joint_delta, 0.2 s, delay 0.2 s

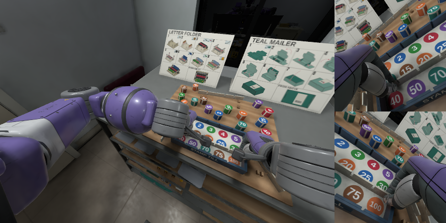R joints 122 49 -105 141 38 -86 99, 436 -110 39, 8 0 -100, 100 -2 8, 0, tips 15 39 124, 16 54 125, 6 45 63, -10 42 56. L joints 94 43 -75 139 32 -100 83, 439 84 40, 8 0 -100, -100 1 -8, 0, tips 15 -39 124, 16 -54 125, 6 -45 63, -11 -43 56. Torso joints 367. Base. Camera 178 36 399, 64 32 -70, 45 -89 0

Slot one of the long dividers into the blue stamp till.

R520503519506535493491500t500497500i500502500m500499501r500500500 L513497518506526484497500t500503500i500497500m500500501r500502500 B500500500
